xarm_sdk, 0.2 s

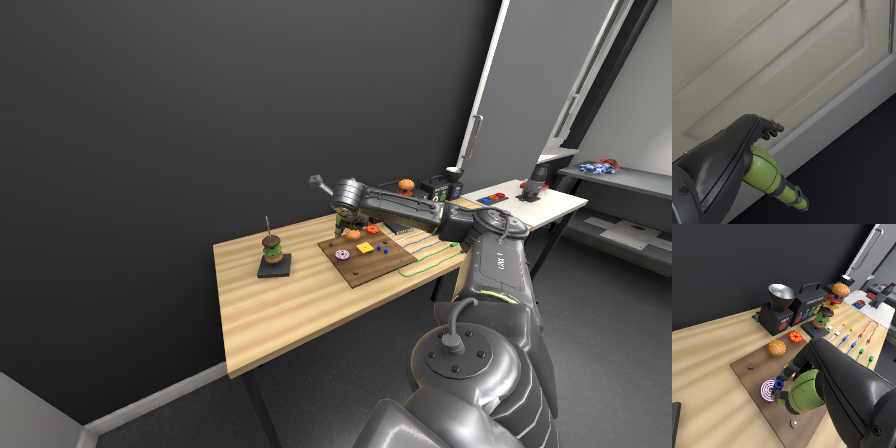R 444 -536 136, 34 2 -94, 11 -99 1, 5, tips 15 28 125, 17 51 126, 7 43 70, -10 41 62, -21 39 57. L 454 288 475, 96 -25 12, -23 -96 -16, 96, tips 15 12 123, 21 -106 124, 4 -106 125, -13 -107 122, -28 -104 102. Base. Head -50 31. Camera 79 -71 519, 55 -66 -52, -77 -64 0
right.set_servo_cartesian([443.7, -536.0, 135.9, 179.2, -20.1, 6.5])
right.set_gripper_position(42)
right.move_thumb(14.8, 27.6, 124.9)
right.move_index(16.6, 51.5, 125.5)
right.move_middle(6.6, 43.2, 69.9)
right.move_ring(-9.6, 40.6, 62.5)
right.move_little(-20.9, 39.5, 56.6)
left.set_servo_cartesian([453.7, 288.2, 474.7, -52.3, -78.7, -141.9])
left.set_gripper_position(850)
left.move_thumb(15.0, 12.0, 123.1)
left.move_index(21.1, -105.7, 124.2)
left.move_middle(4.0, -106.2, 125.3)
left.move_ring(-12.6, -106.9, 121.5)
left.move_little(-28.2, -104.4, 102.2)
base.move(0.0, 0.0, 0.0)
head.move(-50.3, 31.1)

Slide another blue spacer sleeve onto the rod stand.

right.set_servo_cartesian([478.2, -503.3, 158.2, 179.3, -20.0, 14.0])
right.set_gripper_position(0)
right.move_thumb(15.7, 34.0, 123.8)
right.move_index(17.0, 50.3, 124.5)
right.move_middle(6.6, 43.2, 69.8)
right.move_ring(-9.7, 40.7, 62.4)
right.move_little(-20.6, 39.5, 56.5)
left.set_servo_cartesian([453.4, 288.2, 474.8, -51.8, -78.6, -142.4])
base.move(-0.1, -0.1, 0.0)
head.move(-50.1, 31.2)
